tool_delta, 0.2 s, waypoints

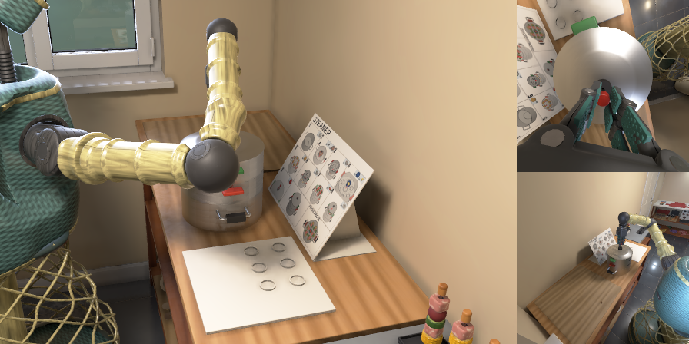R -88 603 1545, 0 100 0, -95 0 32, 18. Base. Camera 927, 1 45 89, 100 -3 0

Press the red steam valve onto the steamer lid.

R500500508500500500491 B500500500
